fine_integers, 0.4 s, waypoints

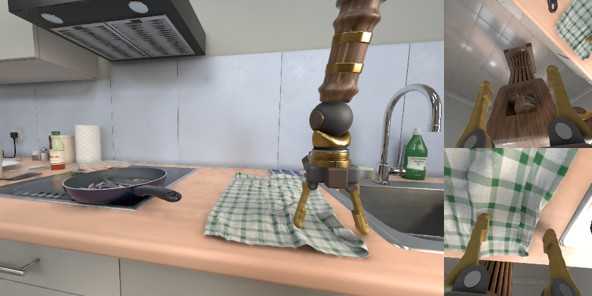R 270 -453 917, -4 -2 -100, -83 -55 5, 100. L 361 -48 1242, 0 1 -100, 0 -100 -1, 100. Camera 157 -61 1098, 74 -66 -9, -67 -75 1
26967,-45350,91651,27321,-14680,-338,10000,36074,-4787,124228,-31355,5,-7,10000

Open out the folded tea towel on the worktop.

27429,-45350,94175,27327,-14687,-359,5517,36068,-4792,124231,-31363,5,-22,10000
